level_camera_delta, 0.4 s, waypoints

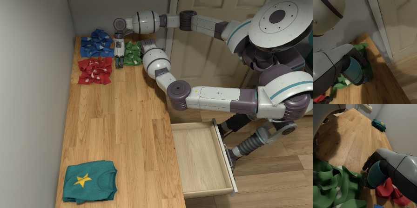R -172 1190 1266, 1 100 1, -11 1 -99, 32, tips 21 32 153, 30 85 155, 6 85 154. L 6 1191 1303, 1 100 0, 17 0 -98, 38, tips 21 -29 154, 30 -87 155, 6 -87 155. Base. Camera 2019, 4 79 61, 100 -5 0

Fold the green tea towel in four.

R500509500500500500501t500500500i500500500m500499499 L500507500500500500501t500500500m500500500
